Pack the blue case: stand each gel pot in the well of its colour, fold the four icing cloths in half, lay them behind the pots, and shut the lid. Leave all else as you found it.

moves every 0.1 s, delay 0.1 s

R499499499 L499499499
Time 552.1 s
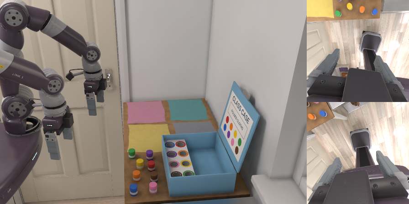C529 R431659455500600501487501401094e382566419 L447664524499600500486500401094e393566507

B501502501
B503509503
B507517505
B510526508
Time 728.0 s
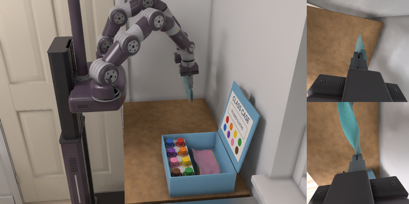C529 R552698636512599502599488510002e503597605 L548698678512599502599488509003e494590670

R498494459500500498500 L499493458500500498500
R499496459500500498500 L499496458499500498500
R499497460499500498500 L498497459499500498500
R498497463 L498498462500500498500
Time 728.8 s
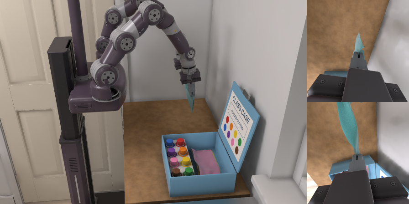C529 R552694607516599503598483510002e500585587 L547694648517599502598483509003e490586654

R499499495 L499499494
hold
R499499500
hold
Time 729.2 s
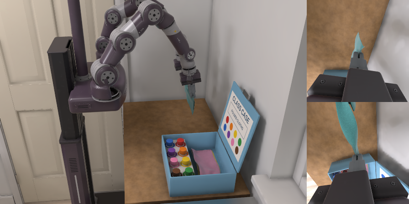C529 R552694604517599502598483510002e500585586 L547694646517599502598483509003e490586652

hold
hold
L499499499
R498500499
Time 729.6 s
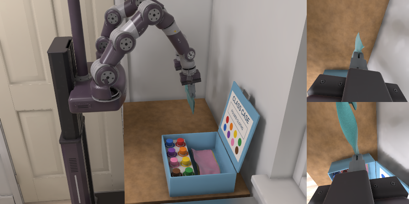C529 R552694604517599502598483510002e500585586 L547694646517599502598483509003e490586652

hold
R499499499
hold
R499499500
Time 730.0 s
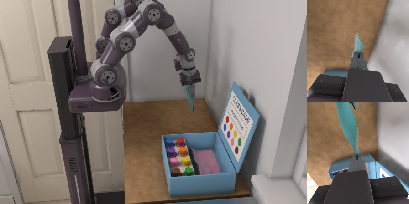C529 R552694604517599502598483510002e500584586 L547694646517599502598483509003e490586652

hold
hold
hold
hold
B500499500
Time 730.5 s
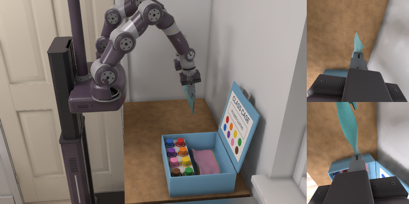C529 R552694604517599502598483510002e500584586 L547694646517599502598483509003e490586652

B500492500
L499499499 B499480500
B499465499
B499453499
